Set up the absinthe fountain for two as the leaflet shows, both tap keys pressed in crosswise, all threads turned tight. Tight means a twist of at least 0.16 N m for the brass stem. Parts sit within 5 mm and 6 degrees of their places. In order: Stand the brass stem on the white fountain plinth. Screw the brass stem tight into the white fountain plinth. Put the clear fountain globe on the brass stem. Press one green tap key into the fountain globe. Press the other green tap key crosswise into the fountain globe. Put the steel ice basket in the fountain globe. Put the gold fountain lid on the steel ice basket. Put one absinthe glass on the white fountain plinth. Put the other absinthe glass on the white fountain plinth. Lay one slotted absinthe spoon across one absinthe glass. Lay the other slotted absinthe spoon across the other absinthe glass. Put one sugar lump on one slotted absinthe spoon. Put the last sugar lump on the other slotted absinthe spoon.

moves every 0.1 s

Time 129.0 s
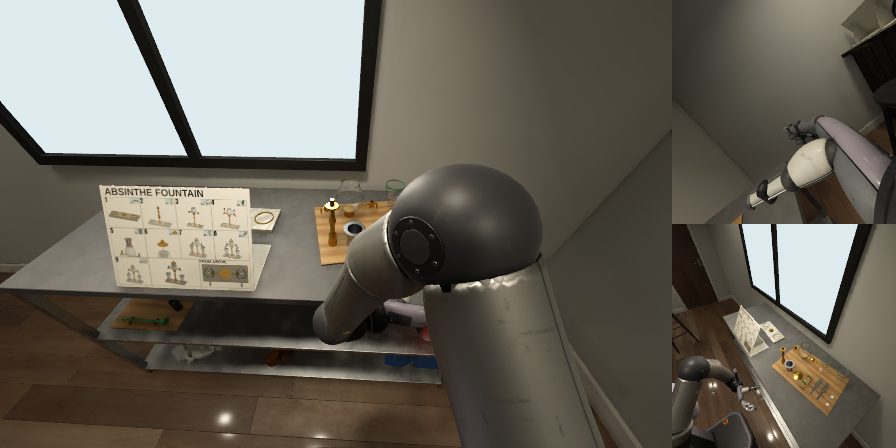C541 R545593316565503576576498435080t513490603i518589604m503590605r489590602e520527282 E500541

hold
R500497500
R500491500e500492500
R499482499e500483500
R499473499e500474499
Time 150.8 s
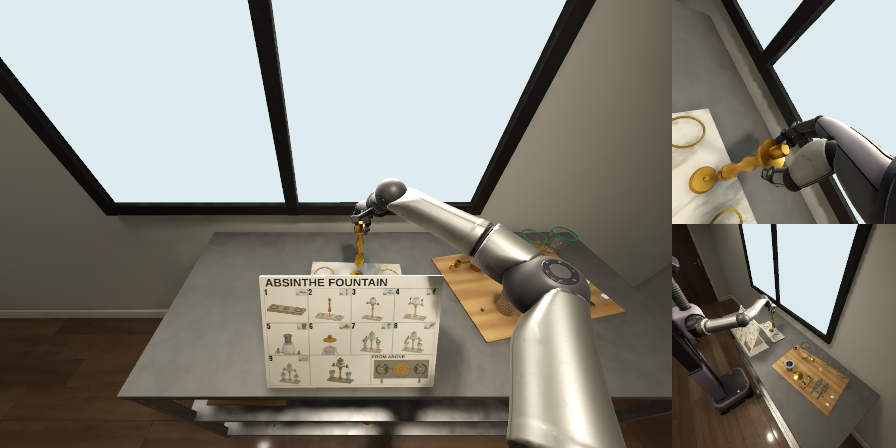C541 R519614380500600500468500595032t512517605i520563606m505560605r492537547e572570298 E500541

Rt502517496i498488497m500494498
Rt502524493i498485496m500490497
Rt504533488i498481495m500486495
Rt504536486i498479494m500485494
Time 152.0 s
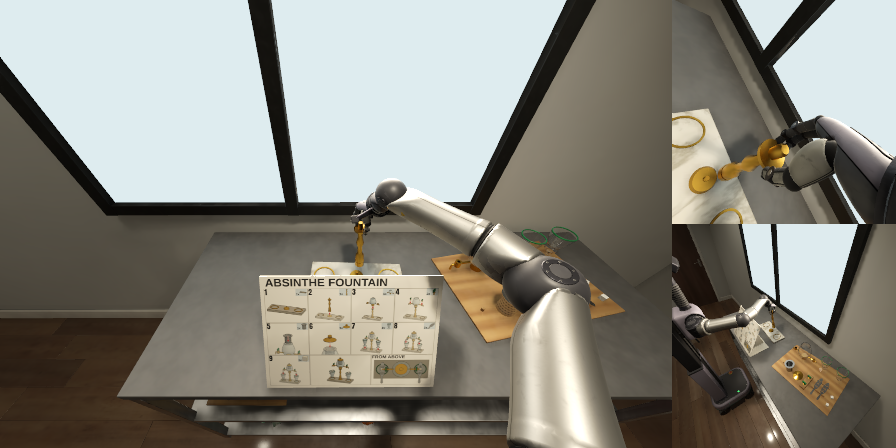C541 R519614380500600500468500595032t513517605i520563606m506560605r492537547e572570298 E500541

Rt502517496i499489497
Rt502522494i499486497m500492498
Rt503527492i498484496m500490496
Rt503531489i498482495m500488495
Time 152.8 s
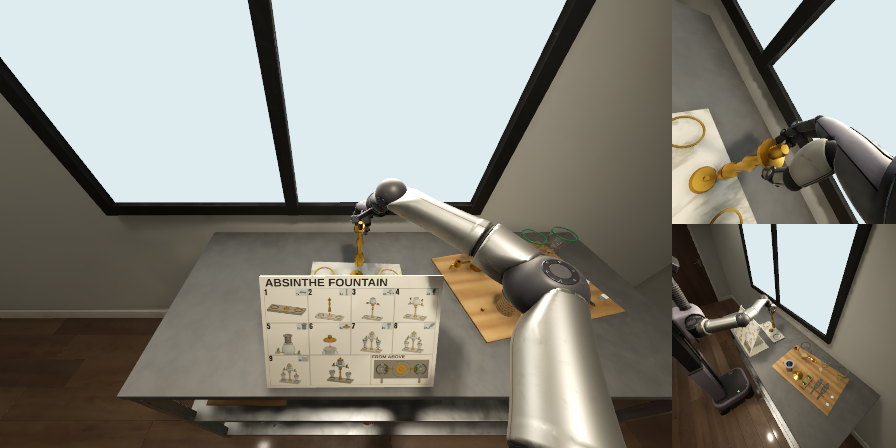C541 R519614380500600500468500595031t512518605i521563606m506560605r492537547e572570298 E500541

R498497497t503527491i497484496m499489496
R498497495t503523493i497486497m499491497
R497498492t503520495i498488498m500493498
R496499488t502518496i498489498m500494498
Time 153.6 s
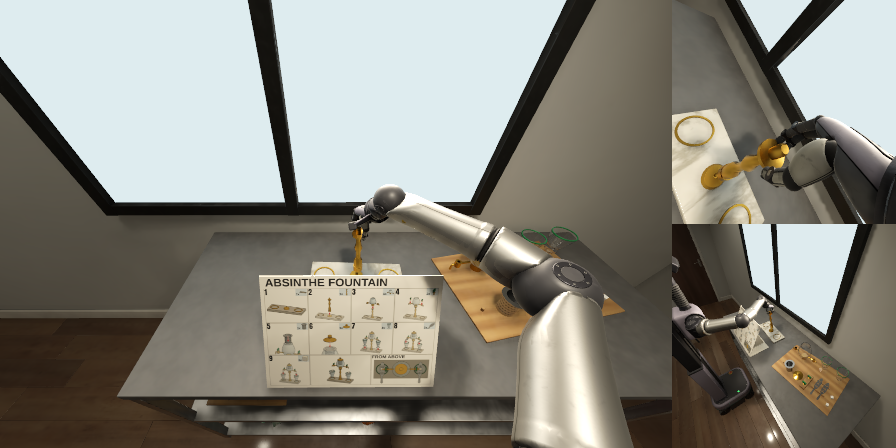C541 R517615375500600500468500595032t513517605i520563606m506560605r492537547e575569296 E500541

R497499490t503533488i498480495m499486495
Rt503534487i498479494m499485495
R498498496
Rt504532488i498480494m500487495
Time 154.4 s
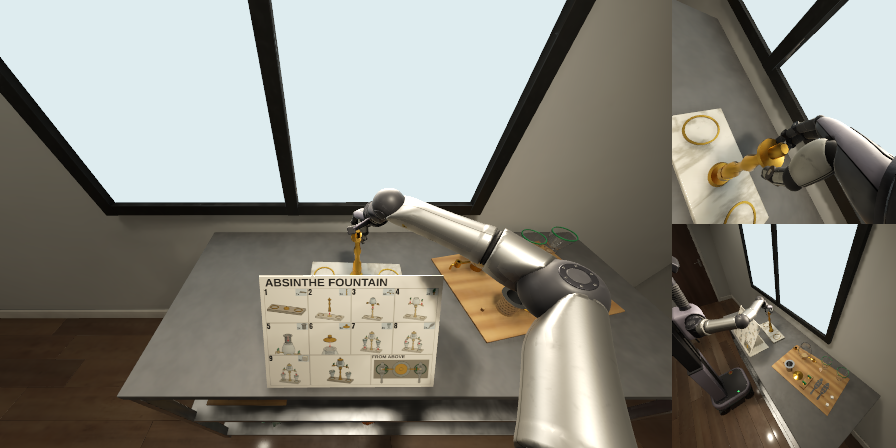C541 R517616372500600500468500595031t513517605i519563606m505559605r492537547e576569295 E500541

R499498499t501513497i499490498m501496499
R499500499t500511498i499491498m501498499
R499501499t499492502i501503501m500503501r500496507
hold
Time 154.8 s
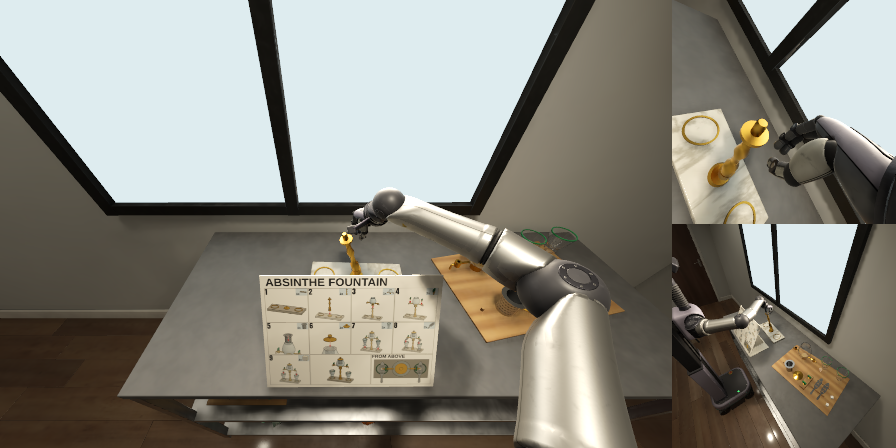C541 R517615373500600500468500595013t514529602i519554604m506556604r492537547e576569296 E500541

hold
Rr500501503
Rr500501502
hold
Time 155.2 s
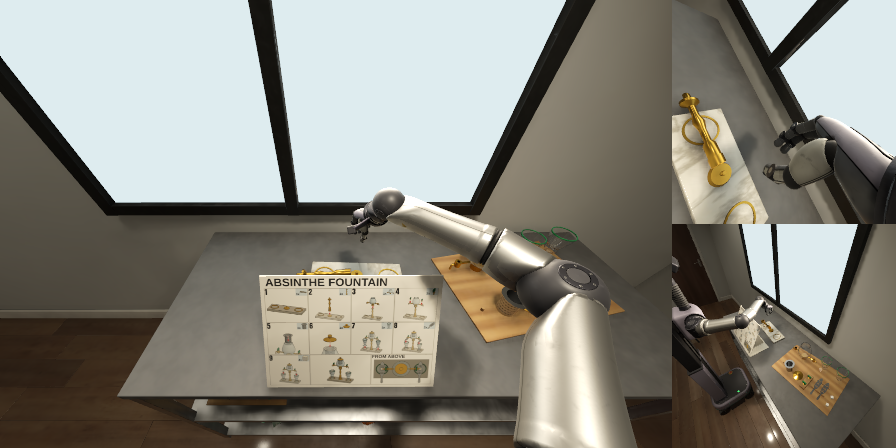C541 R517616373500600500468500595025t513521604i520558606m506558605r492534555e576569296 E500541

R499498499
R499496499
R499494499
hold
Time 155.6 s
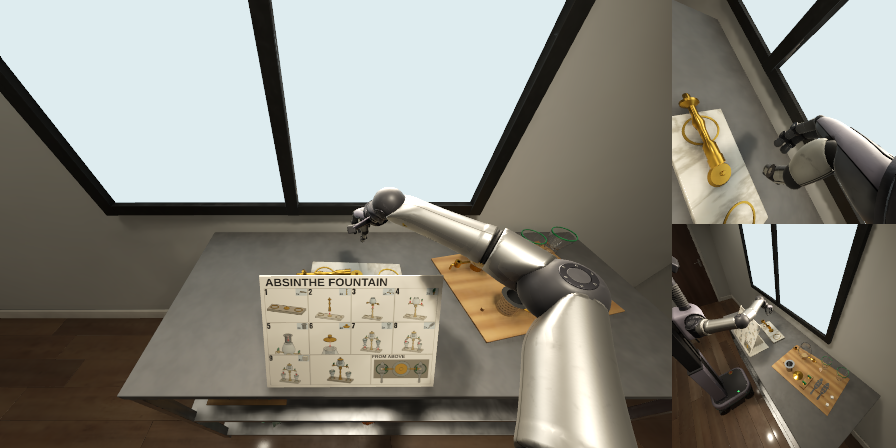C541 R517615373500600500468500595025t513521604i520558606m506558605r492534555e576569296 E500541

hold
hold
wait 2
R499499501
R501499504
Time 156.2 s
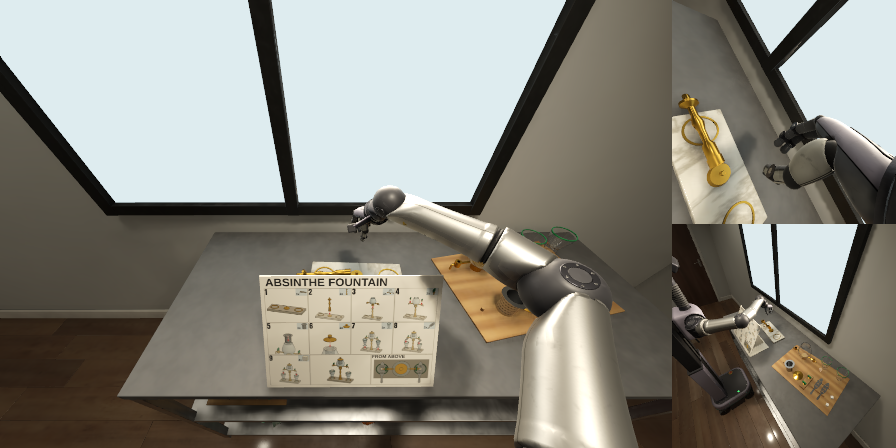C541 R517614373500600500468500595025t513521604i520558606m506558605r492534555e576569296 E500541

R502498508
R503498512
R504498515
R504498515
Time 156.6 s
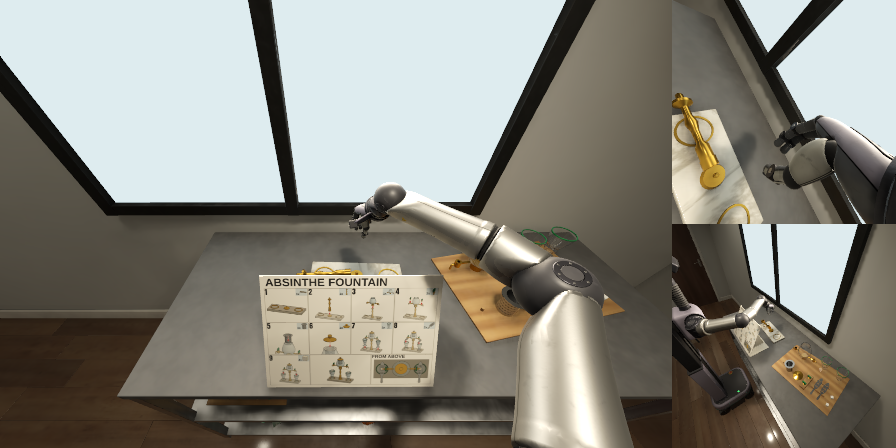C541 R518614376500600500468500595025t513521604i520558606m506558605r492534556e574569297 E500541

R504498513
R503498509
R502499506
hold
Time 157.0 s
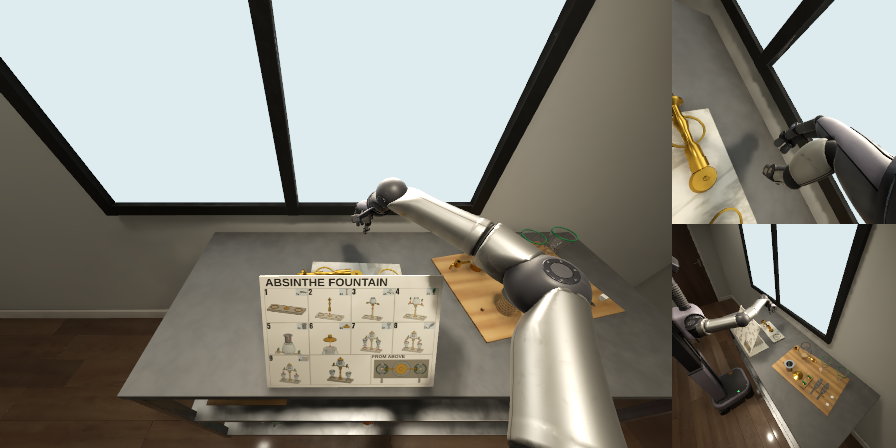C541 R519614380500600500468500595025t513521604i520558606m506558605r492534556e572569298 E500541

R499499501
hold
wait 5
Rt500499500i500502500m500499500
Rt500493501i499509501m499493497
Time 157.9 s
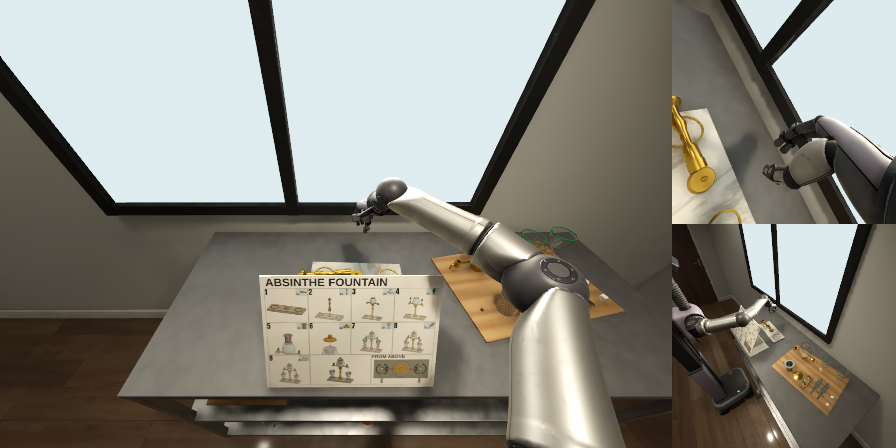C541 R519614381500600500468500595025t513521604i520558606m506558605r492534556e572569298 E500541

Rt500482501i497520501m498484482
Rt500474499i495526499m499479467
Rt500475498i494522497m501486464
Rm501494478
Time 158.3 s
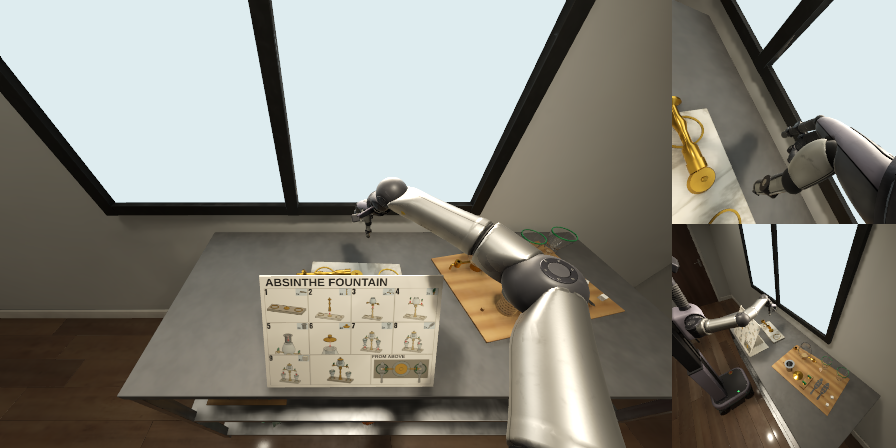C541 R519614381500600500468500595050t513497605i515584606m505537575r492534556e572569298 E500541

Rm500500489
Rm500500496
Rm500500497
B500501500
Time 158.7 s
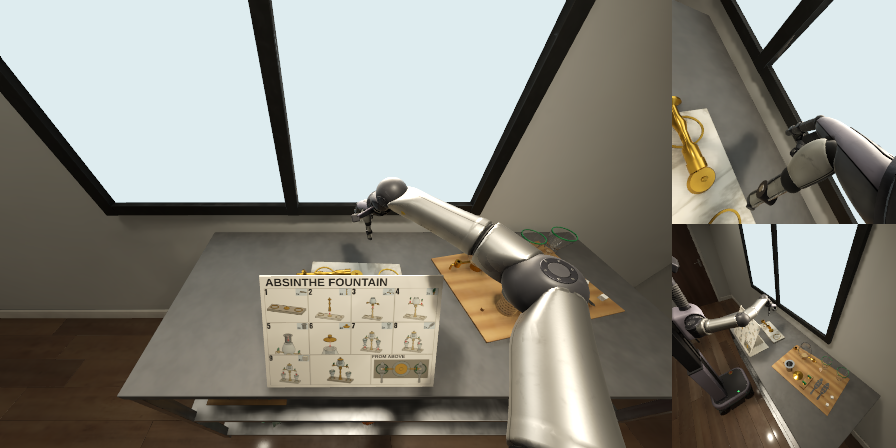C541 R519614381500600500468500595060t513490603i513589604m505537563r492534556e572569298 E500541

B500506500
B500516500
B501526499
B501536499
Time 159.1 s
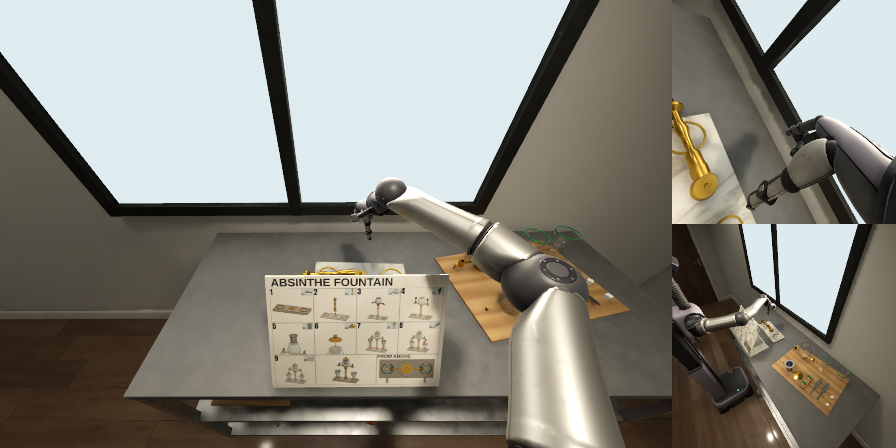C541 R518614381500600500468500595060t513489603i513589604m505536563r492534556e570569298 E500541

B501544499
B501552498
B502558498
B502563498
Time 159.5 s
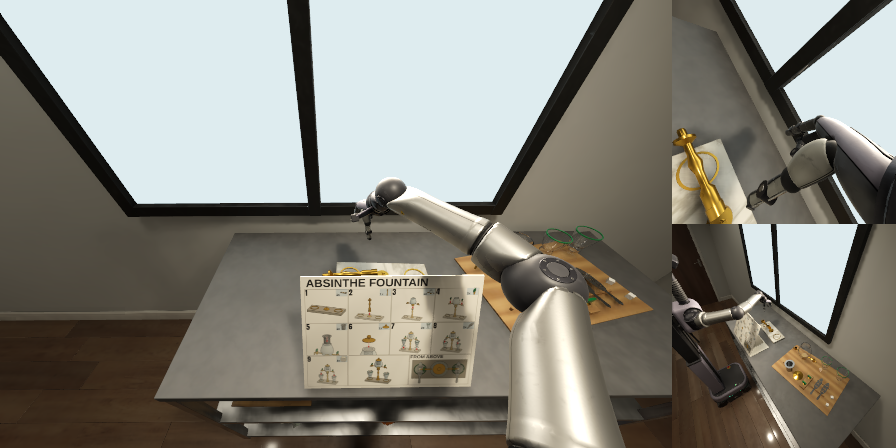C541 R519614381500600500468500595060t513489603i513589604m505536563r492534556e571569298 E500541

B501566498
B501568498
B502569498
B502568498
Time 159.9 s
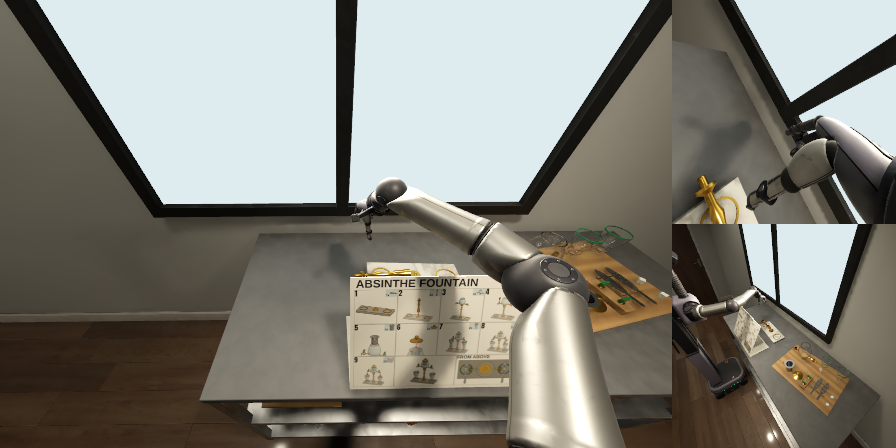C541 R519614381500600500468500595060t513489603i513589604m505536563r492534556e572569298 E500541

B502565499
B501561499
B501556498
B501550498
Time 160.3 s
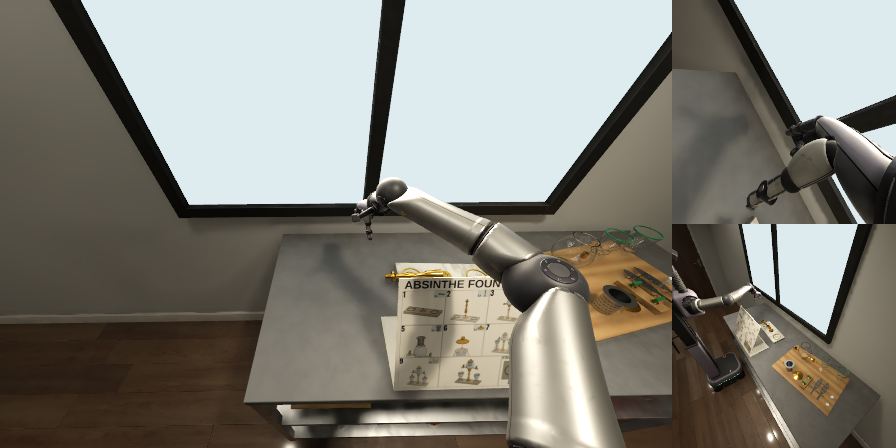C541 R519614381500600500468500595060t513489603i513589604m505536563r492534556e572569298 E500541

B501542499
B501533499
B501523499
B500513500
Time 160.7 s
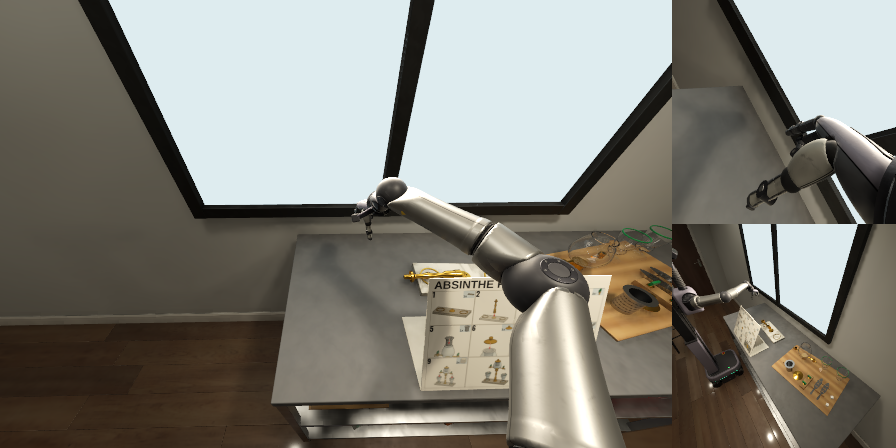C541 R520614381500600500468500595060t513489603i513589604m505536563r492534556e573569298 E500541

hold
hold
hold
hold
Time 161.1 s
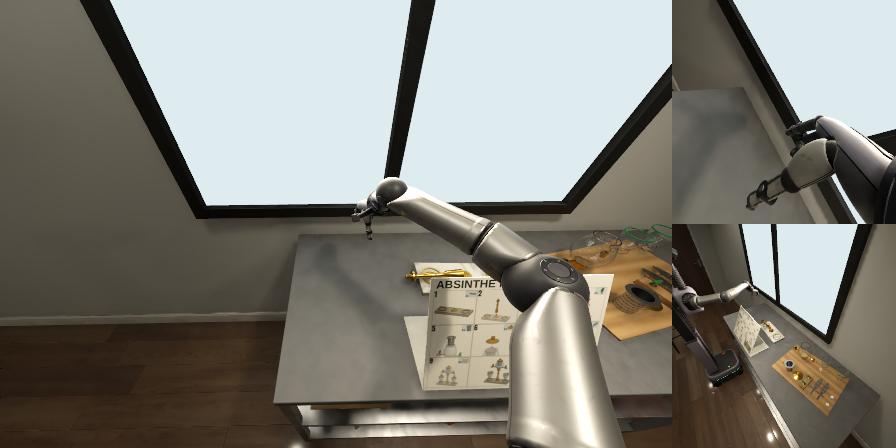C541 R519614381500600500468500595060t513489603i513589604m505536563r492534556e571569298 E500541

hold
hold
hold
hold
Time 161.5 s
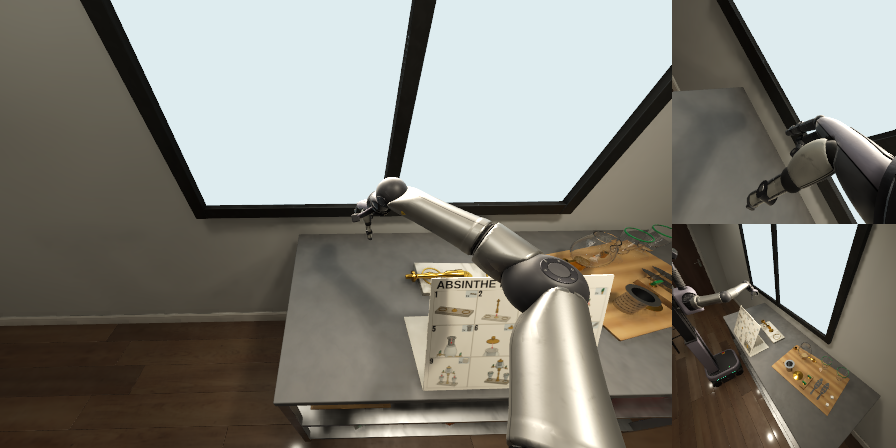C541 R519614381500600500468500595060t513489603i513589604m505536563r492534556e572569298 E500541

R501503499498500496500t500502501i500499501
R502508499495501492500i500498501
R504516499492503486500
R506525499489505480500t500504501i500497501
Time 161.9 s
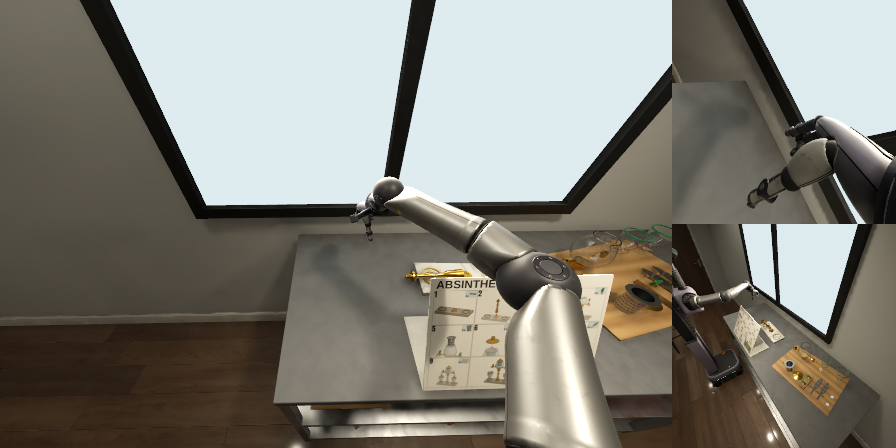C541 R520616381507600496469506595058t513491604i513587605m505536563r492534556e569569299 E500541

R507536498486508475500t500506502i500494502m500500499
R508544496485511471500t500518503i500482503m500500498r500500498
R512552494487513468500t500504500i500495500m501500500r499500500
R518556493491512466500t500512501i500490501m500500499r500500499
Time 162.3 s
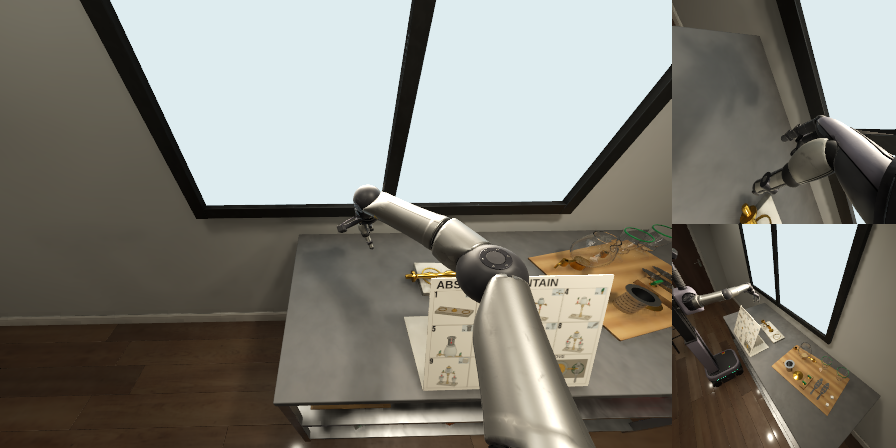C541 R524627380530594481481526595042t513501606i513576607m505536562r492534555e555571305 E500541

R530556491496508465500t500493498i500507498m500500501r500500501
R541551490501503464500t500498499i500501499
R550541490504498466500
R552531490506494469500t500501499i500498499
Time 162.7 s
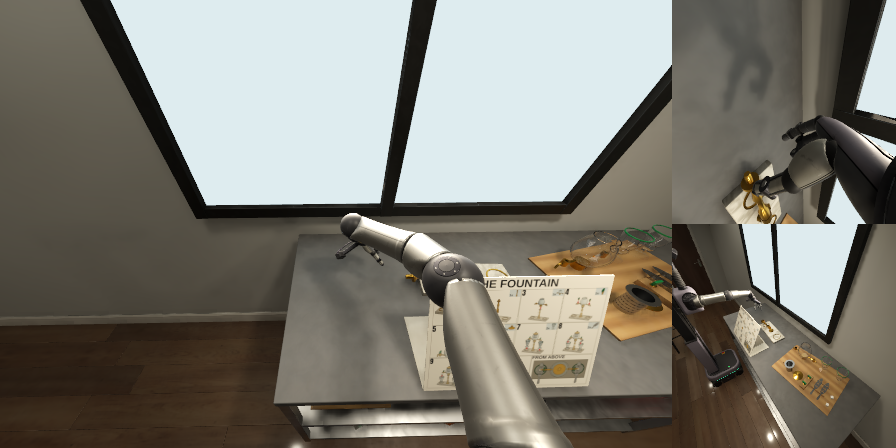C541 R537646376564572474502533595043t513501605i513577606m505536562r492534555e547579306 E500541

R546521492506492476500t500502500i500497500
R536514493505492482500t500503500i500496500
R522507496t500504500
R511503497502497495500
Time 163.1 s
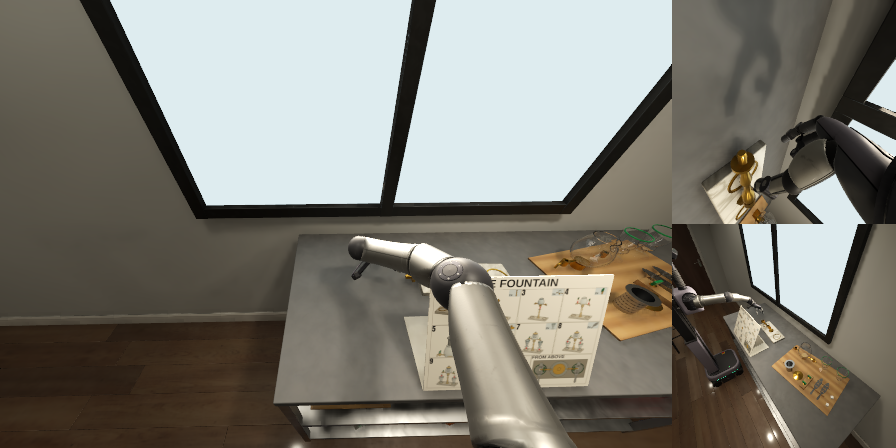C541 R550651375580558483501527596039t513503605i513573606m505536562r492534555e551580306 E500541

hold
Rt500505500i500493500
Rt501517499i501481498m500500498r500500498
Rt500503500i500496500m500500499r500501500
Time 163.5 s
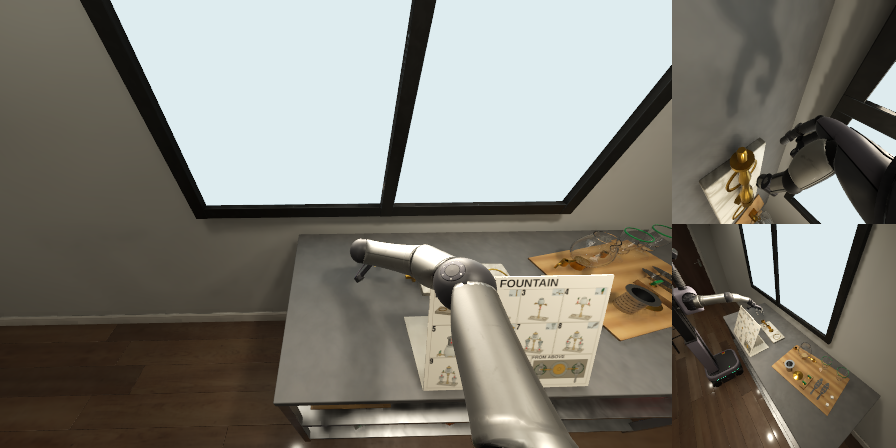C541 R552651375582556485500526597032t513507605i513569606m505536562r492534555e551580306 E500541

Rt500496500i499507500m500500501r500500501
Rm500500501r500500501
hold
Re493495501
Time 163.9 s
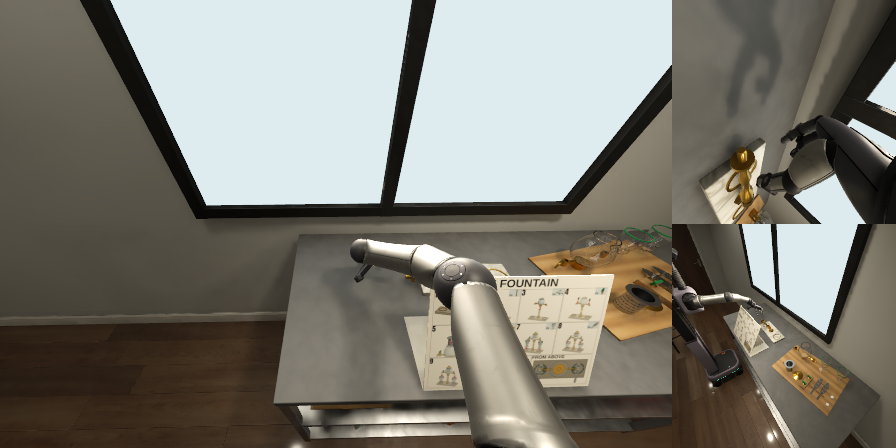C541 R552651375582556485500526597033t513508605i512571606m505536562r492534556e551580306 E500541

Re487489502
Re480483502
hold
Re475479503
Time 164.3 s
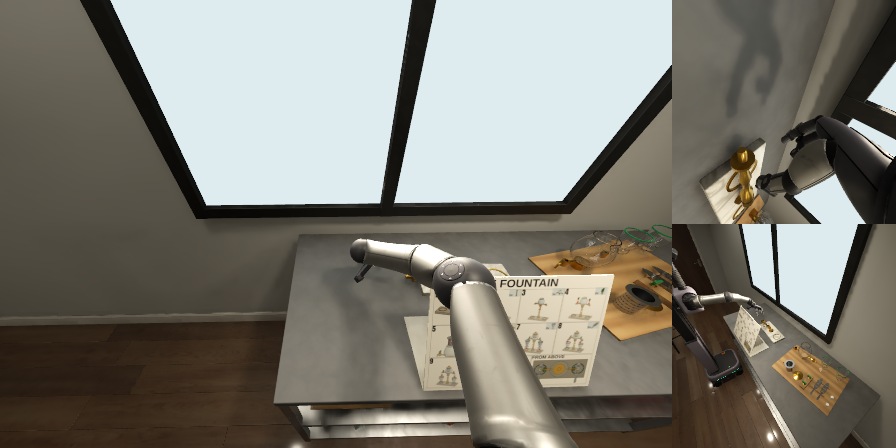C541 R552651375582556485500526597035t513506605i512572605m505536562r492534555e551580306 E500541

Re457468504
Re455468502
hold
hold
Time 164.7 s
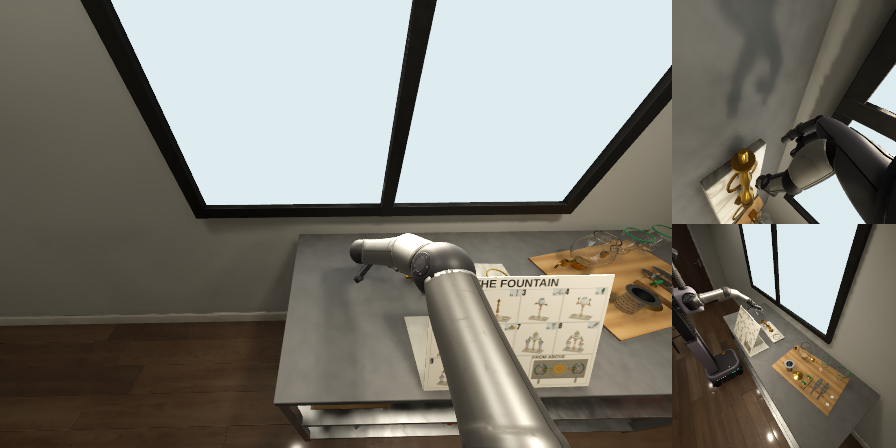C541 R552651375582556485500526597035t513506605i512572605m505536562r492534555e540571306 E500541

hold
hold
hold
hold
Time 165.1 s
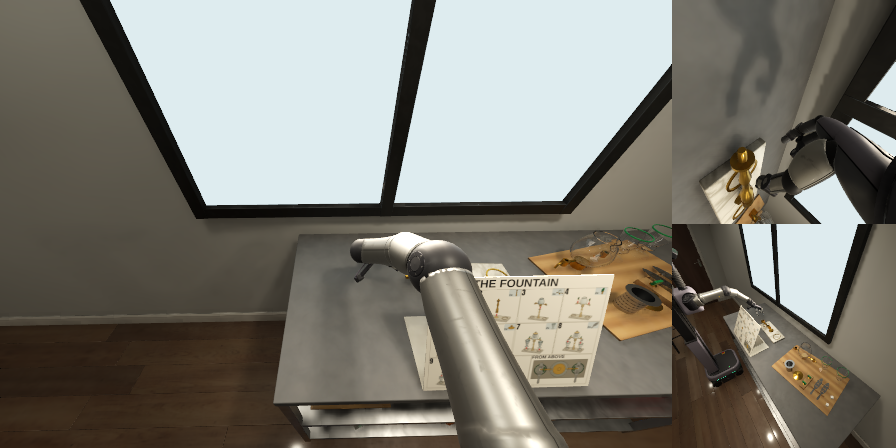C541 R552651375581556485500526597035t513506605i512572605m505536562r492534555e539571306 E500541

hold
Re492498500
Re483496500
Re481495499
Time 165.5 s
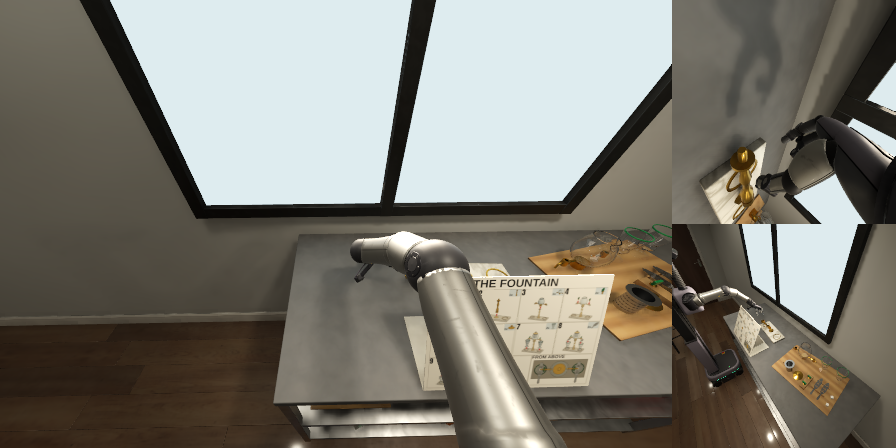C541 R551651375582556485500526597035t513506605i512572605m505536562r492534555e537570306 E500541

hold
hold
hold
hold
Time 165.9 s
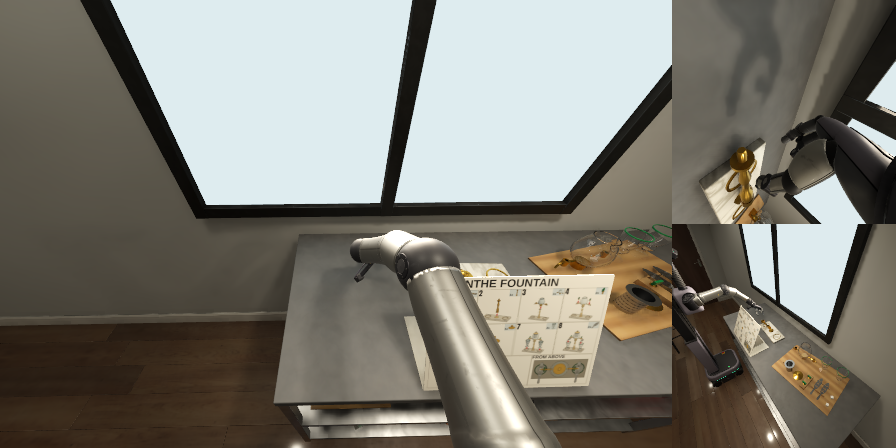C541 R552651375582556485500526597035t513506605i512572605m505536562r492534555e534569306 E500541

hold
R500499499
R502503498500500499500t500504500i501496500
R506508498500500498500t501516499i502484499m500500498r500500498
R508513497t500504500i500495500m500500501r500499500
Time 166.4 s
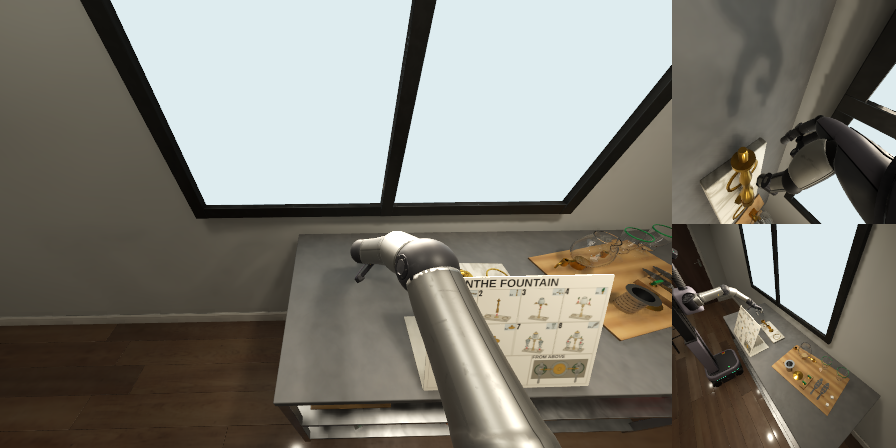C541 R552652375582555485501526597029t513510605i513567605m505536562r492534555e534570306 E500541

R509514497500500497500t500503500i500496500m500500501r500500501
R510514497t499503500i499496500m500500501r500500501
R510514496500500497500t500511498i501488498m500500498r500501498
R510513496t500503499i500496499m500500499r500500499
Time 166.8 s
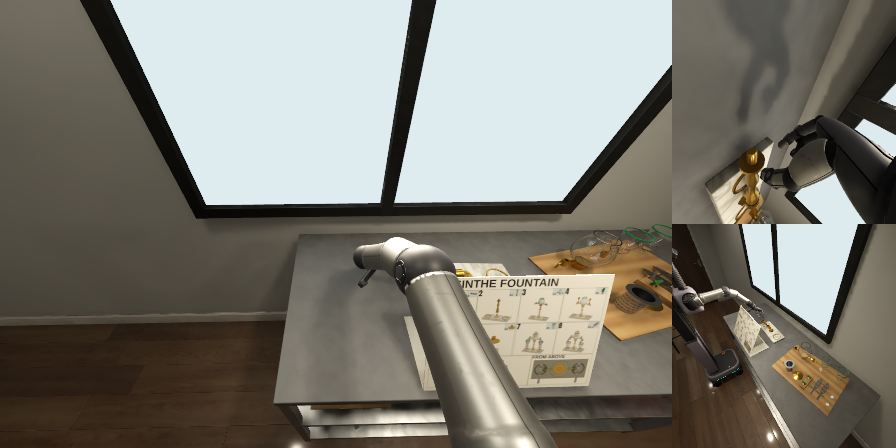C541 R555656374583553485501526597021t513515605i513561605m505536563r492534556e534574306 E500541

R510513496500501498500t500498500i500504500r500500501
R510511497i499507501m500500501r500500501e499509501
R510510497r500500501
R509509497t500499500
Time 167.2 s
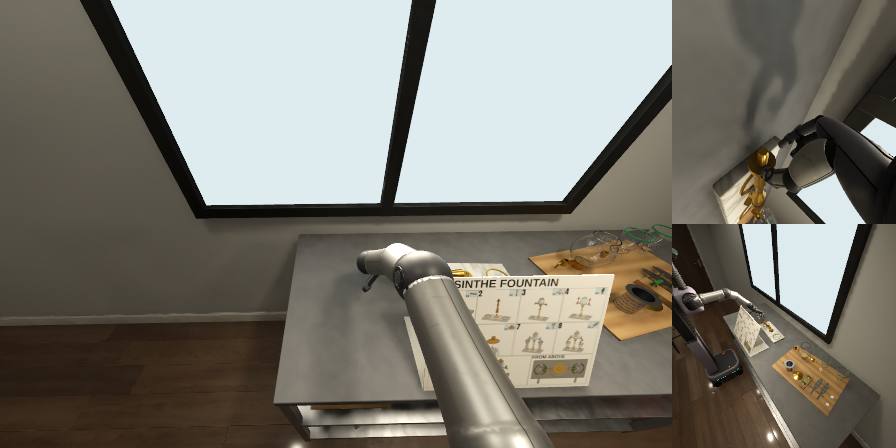C541 R559661373584552484503526596020t513516604i513562605m505536562r492534555e534577307 E500541

R509508497
R510508497
R510507497
hold
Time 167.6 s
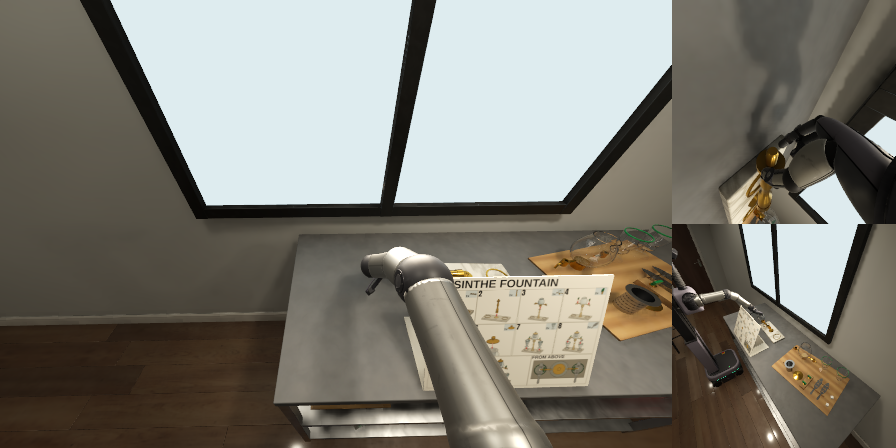C541 R562664373584552484503526596021t513516604i513562605m505536562r492534556e535579307 E500541

hold
R501500499
hold
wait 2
R499499499
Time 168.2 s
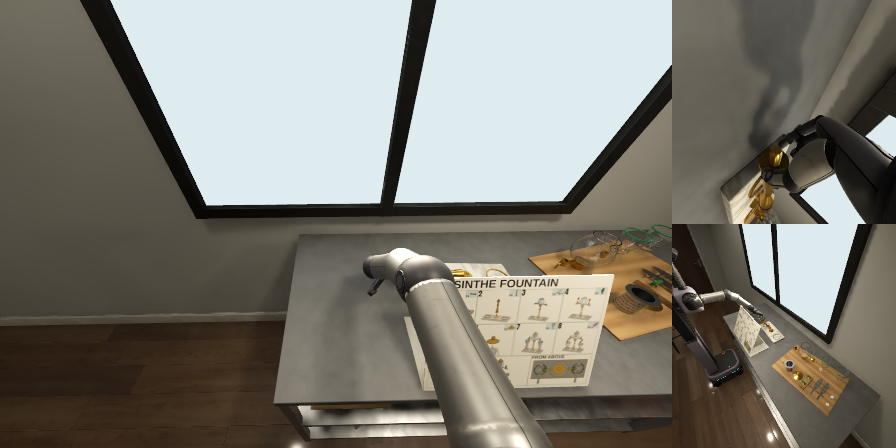C541 R563665372584552484503526597021t513516604i513562605m505536562r492534556e536580307 E500541

hold
Rt500508500i500492500
Rt500512500i500489500
Rt500512500i501488500
Rt500501500i500495500
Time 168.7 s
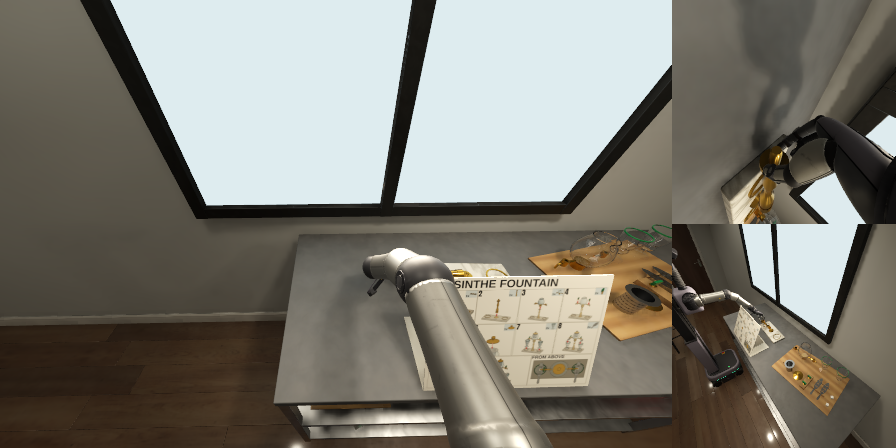C541 R563665372584552484503526597013t512521605i513557606m505536562r492534556e536580307 E500541

Rt501511496i502488496m500500499r500500498
Rt502522492i503478491m500500497
Rt503528489i505473487r500500497
Rm500500497
Ri505474488m500500497r500500498
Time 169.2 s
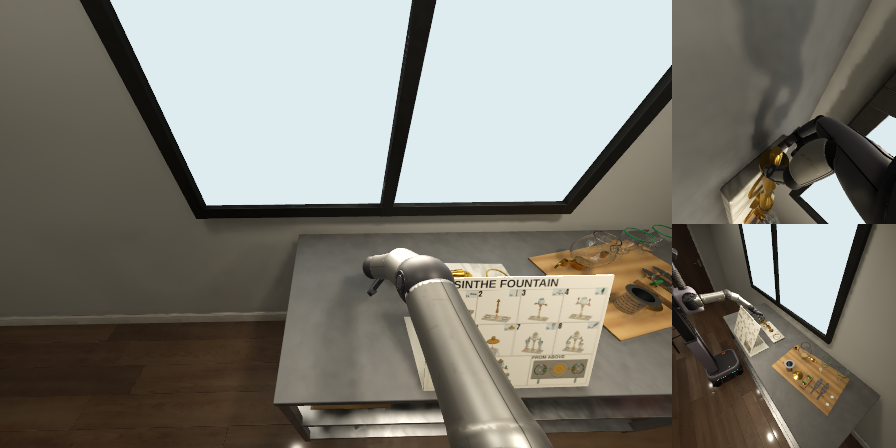C541 R563665372584552484502526597014t512520605i512557606m505536559r492534553e536580306 E500541

Rr500500498
Rm500500497r500500498
hold
Rm500500497r500500498
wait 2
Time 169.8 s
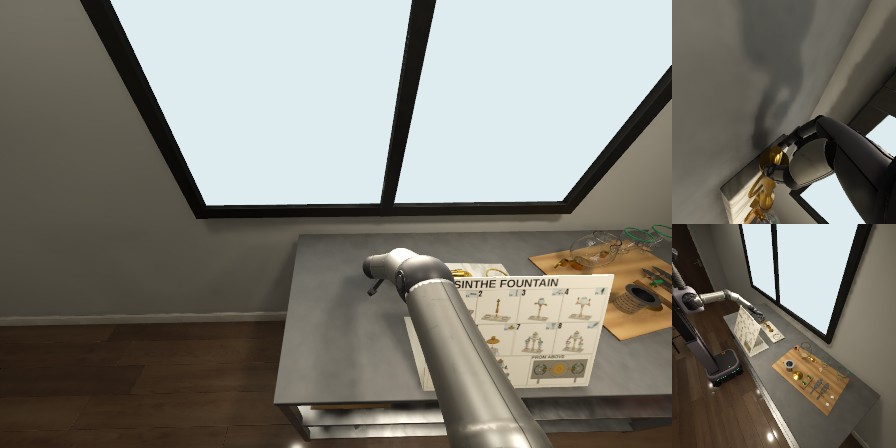C541 R563665372584551484503526597014t513521605i513557606m505537554r492534549e536580307 E500541

Rm500501499r500501498
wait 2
Rt502525491i504475490
Rt501515495i502485495m500499503r500499503
Rt500503499i500497499m500499507r500500506
R499498499t500499500i500502500m500499507r500500506
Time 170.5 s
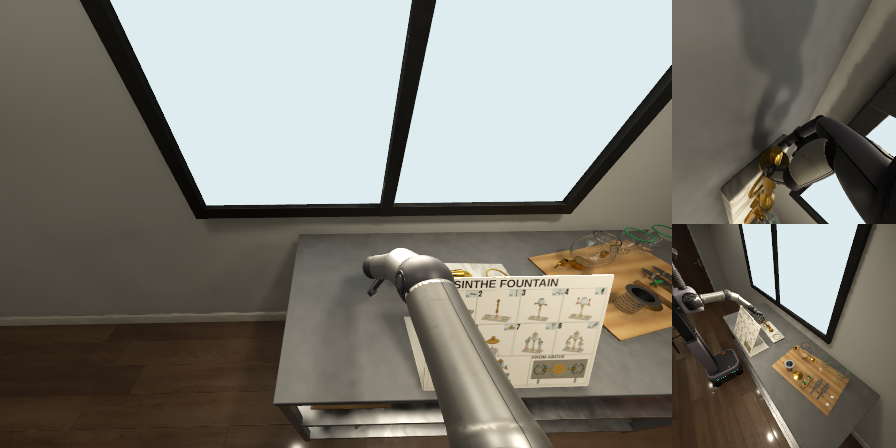C541 R563665372584551484503526597014t513520604i513557605m505536556r492534550e536580307 E500541

Ri500502500m500500505r500500505
Ri500502500m500501504
Ri500501500m500500502
hold
R499499499
R498499499
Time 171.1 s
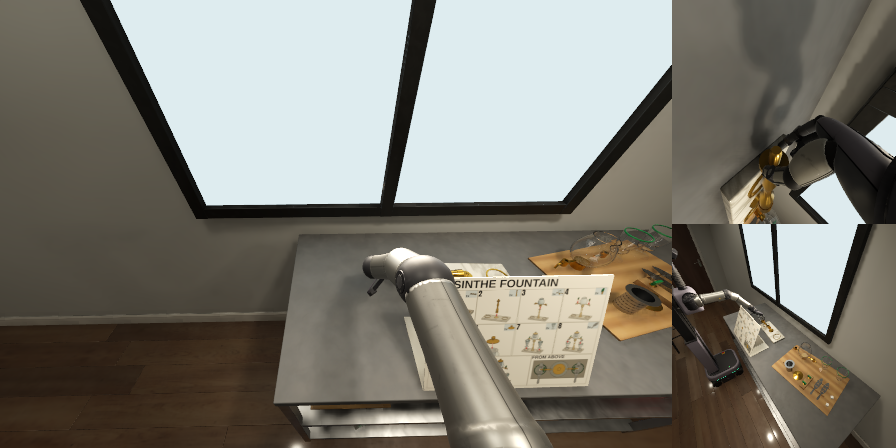C541 R563665372584552484503526597016t512519605i513560605m505536562r492534555e536580307 E500541

R497500499
R496500499
Rt500509500i500491500
R497499499t500504499i500495499
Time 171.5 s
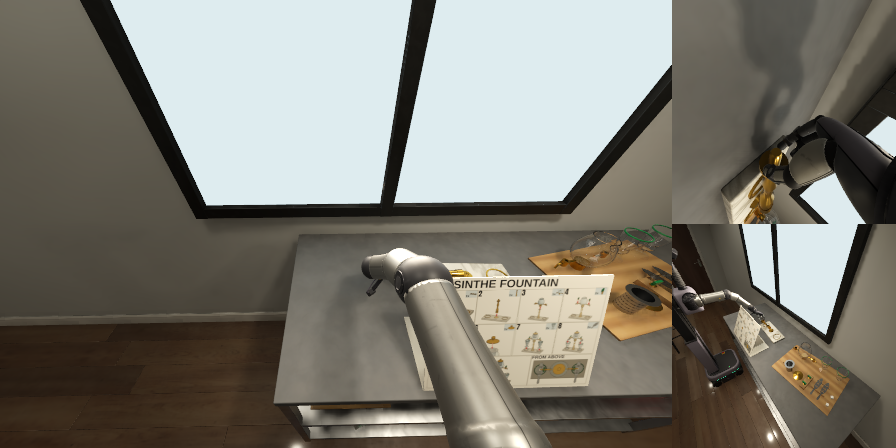C541 R562665372584552484503526597014t513520605i513558606m505536562r492534555e535580307 E500541

Rt501513497i502488497m500500499r500500499
Rt500505500i501494500m500501500r500500501
Rt500497501i500498501
Rt500504499i500496499r500499500
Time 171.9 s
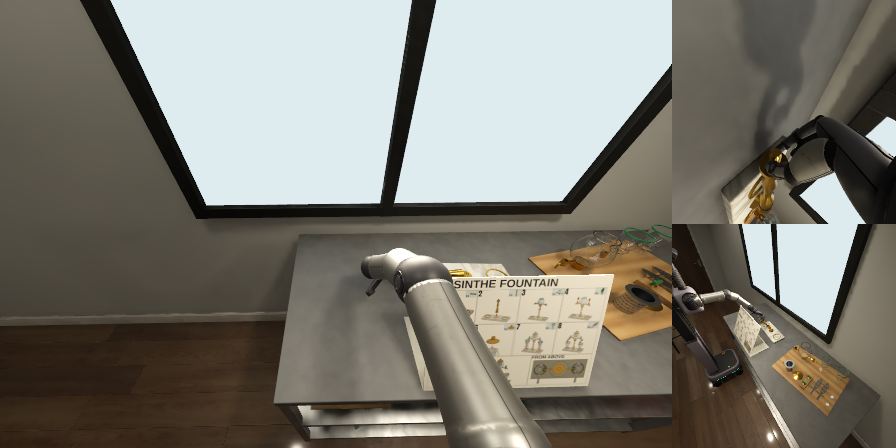C541 R562665372584552484503526597007t513525605i513551606m506537562r492534556e535580307 E500541

Rt502516494i502486494m500500498r500500497
Rt503526488i504478488m500500497
Rt503524489
Rt503526489i505476488m500500497r500500498
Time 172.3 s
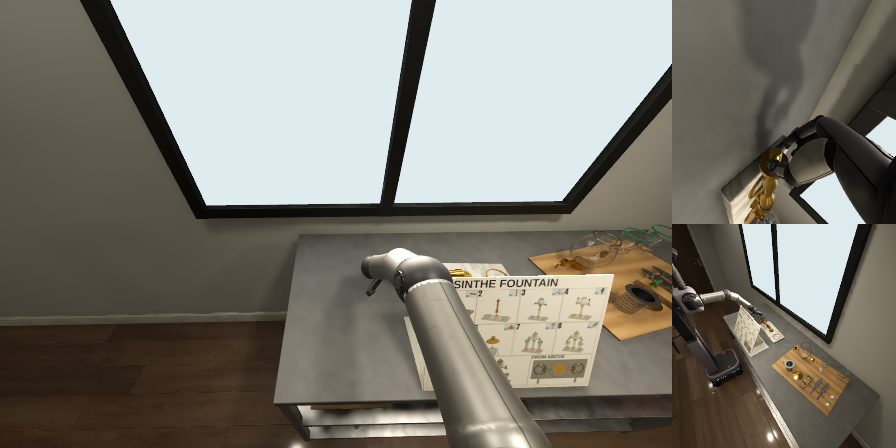C541 R562665372584551484503526597003t513528603i515550604m506537559r492534553e535580307 E500541

Rt503524490r500500498
Rm500500497r500500498
Rt503525489r500500498
hold
Rm500500498r500500498
hold
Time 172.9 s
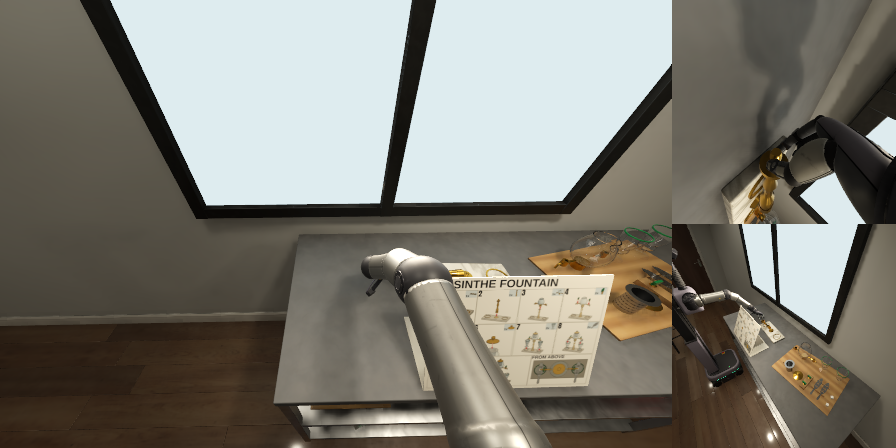C541 R562665372584552484503526597003t513528604i513550604m506537555r492534549e535580307 E500541

hold
Rm500500498r500501499
hold
hold
hold
Rm500501499r500501499
R500499500
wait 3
R499494500502499501500
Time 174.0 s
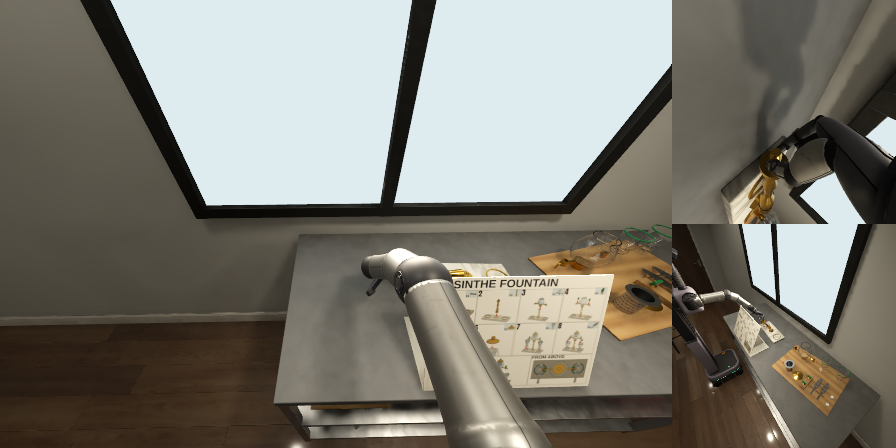C541 R562665373584552484503526597004t513527604i513550604m506538552r492536547e535580307 E500541

R499488499504498502500
R499483499505498504500
R499479498506498505500
R499478498507499505500
